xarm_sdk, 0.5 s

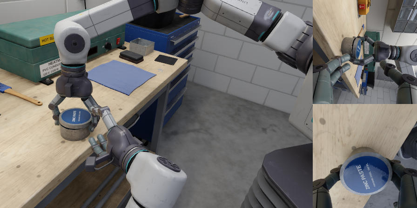R 646 -371 931, 1 9 -100, -93 38 2, 80, tips 0 -51 145, 12 45 147, -12 46 147. L 604 -261 999, 34 -93 -15, 5 -14 99, 65, tips 0 42 145, 12 -40 147, -12 -40 147. Camera 663 201 1366, -35 -77 -53, -94 33 13
right.set_servo_cartesian([646.3, -370.9, 931.5, 178.7, 5.2, -112.3])
right.set_gripper_position(536)
right.move_thumb(0.0, -50.9, 145.4)
right.move_index(11.5, 45.4, 146.8)
right.move_middle(-11.5, 46.2, 146.8)
left.set_servo_cartesian([604.5, -261.0, 999.3, 98.9, 0.1, 20.0])
left.set_gripper_position(440)
left.move_thumb(0.0, 41.9, 145.5)
left.move_index(11.5, -40.5, 146.7)
left.move_middle(-11.5, -40.5, 146.7)

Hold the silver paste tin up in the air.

right.set_servo_cartesian([646.2, -371.2, 930.0, 178.6, 5.2, -112.3])
right.set_gripper_position(681)
right.move_thumb(0.0, -62.4, 145.4)
right.move_index(11.5, 59.1, 146.8)
right.move_middle(-11.5, 59.8, 146.9)
left.set_servo_cartesian([604.8, -261.3, 999.0, 98.9, 0.2, 20.0])
left.set_gripper_position(443)
left.move_thumb(0.0, 42.0, 145.4)
left.move_index(11.5, -40.8, 146.7)
left.move_middle(-11.5, -40.8, 146.7)
